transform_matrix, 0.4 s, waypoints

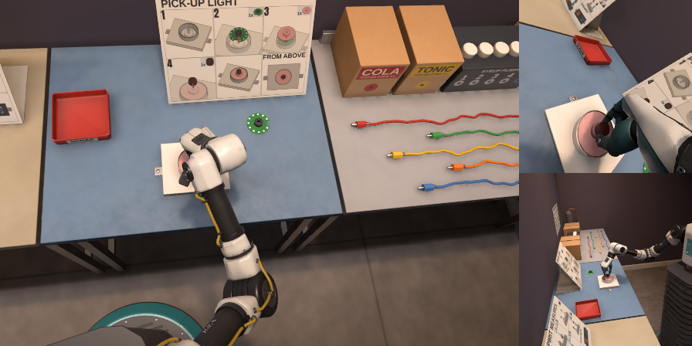R 503 -370 72, 0 -1 -100, 92 38 -1, 10, tips 15 30 124, 15 65 125, 6 45 63, -10 42 56, -22 41 51. Base. Camera 82 -281 1075, 31 -22 -92, -32 -94 12
matrix: -0.382 0.924 -0.004 0.503 0.924 0.382 -0.009 -0.370 -0.007 -0.007 -1.000 0.072; gripper: 0.010; thumb: 0.015 0.030 0.124; index: 0.015 0.065 0.125; middle: 0.006 0.045 0.063; ring: -0.010 0.042 0.056; little: -0.022 0.041 0.051
base: 0.000 0.000 0.000

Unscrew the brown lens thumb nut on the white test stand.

matrix: -0.939 0.343 -0.007 0.503 0.343 0.939 0.002 -0.369 0.007 0.000 -1.000 0.072; gripper: 0.000; thumb: 0.016 0.043 0.120; index: 0.017 0.051 0.121; little: -0.021 0.042 0.051
